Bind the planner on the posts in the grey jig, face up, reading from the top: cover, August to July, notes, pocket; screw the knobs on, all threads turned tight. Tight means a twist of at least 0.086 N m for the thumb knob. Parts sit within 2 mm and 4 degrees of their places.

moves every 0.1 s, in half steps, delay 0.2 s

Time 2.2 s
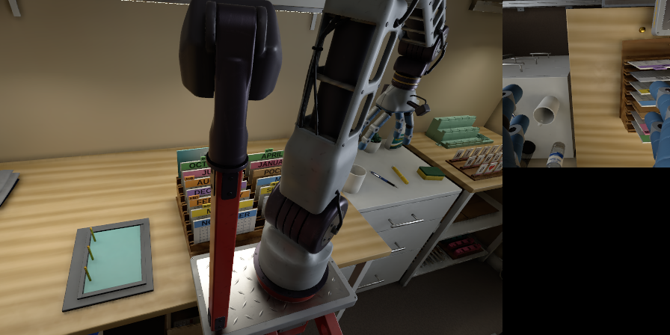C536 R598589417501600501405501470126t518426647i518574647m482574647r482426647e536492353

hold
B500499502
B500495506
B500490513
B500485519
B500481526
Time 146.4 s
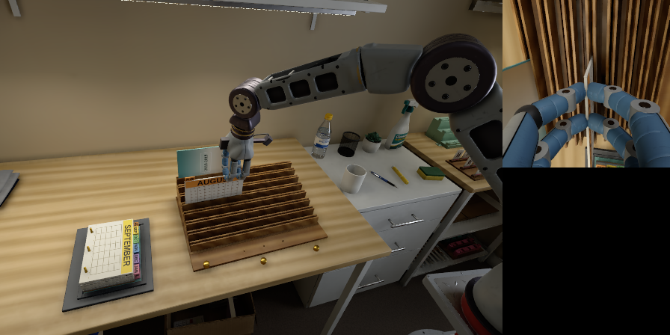C536 R498624415489599513532516407000t519495646i518507645m482507646r482495645e582529364

R496446498498502502500
R483462487490510507500
R470490472479520511500
R457512459469530516500
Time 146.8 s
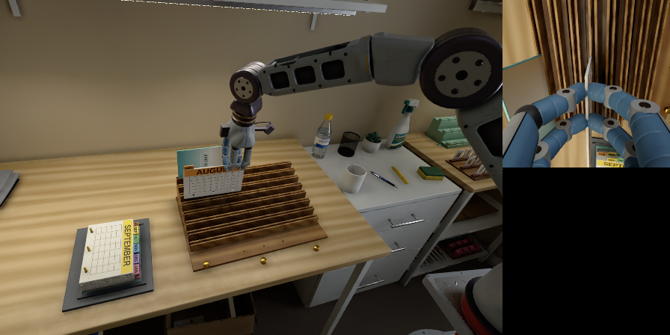C536 R496614413486599509526512404000t519495646i518507645m482507646r482495645e584526363

R449520451461534519500
R442524448457536519500
R440528446455538521500
R438528442455540523500
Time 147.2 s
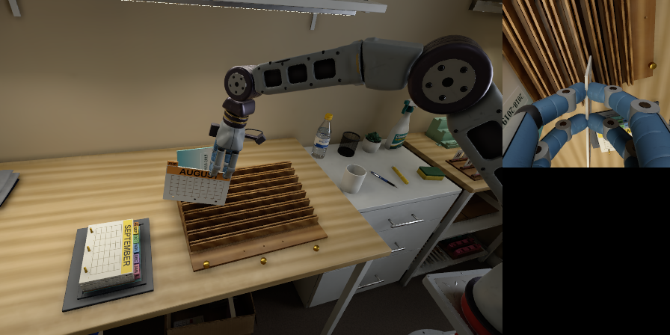C536 R486618403475596489504489401000t519495646i518507645m482507646r482495645e580531366

R438530442455540523500
R440530444453540523500
R440532444453540523500
R440530442455538523500
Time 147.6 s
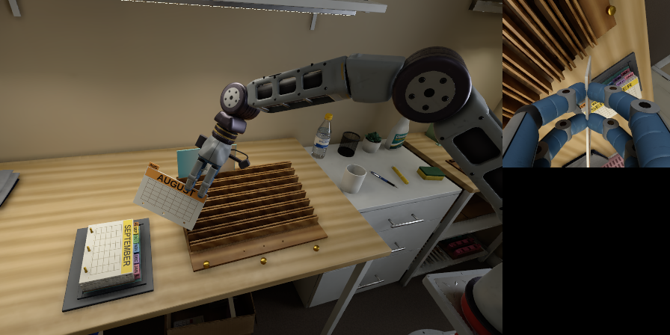C536 R470625389451581467478452415000t519495646i518507645m482507646r482495645e577536367

R442532440456538525500
R444532440456540525500
R444530440457540523500
R444530442457540521500
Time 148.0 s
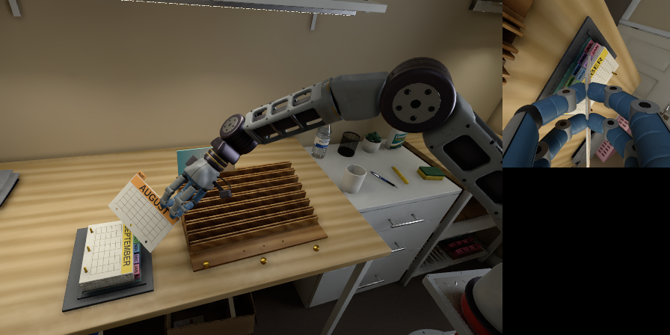C536 R458630377431561461469426440000t519495646i518507646m482507646r482494645e572541366

R446530441459540521500
R452530445463538518500
R456526449467536518500
R467520462475528514500
